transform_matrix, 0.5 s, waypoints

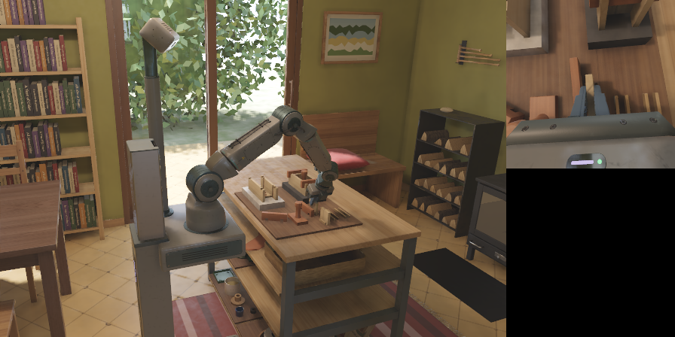R 606 212 67, 0 53 -85, 100 1 0, 11. Base. Camera -319 -1431 863, 34 88 -32, 94 -35 1
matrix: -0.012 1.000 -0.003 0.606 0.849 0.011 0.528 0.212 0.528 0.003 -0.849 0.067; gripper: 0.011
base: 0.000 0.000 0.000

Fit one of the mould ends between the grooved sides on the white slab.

matrix: 0.081 0.995 0.059 0.592 0.846 -0.100 0.523 0.239 0.527 0.008 -0.850 0.201; gripper: 0.000
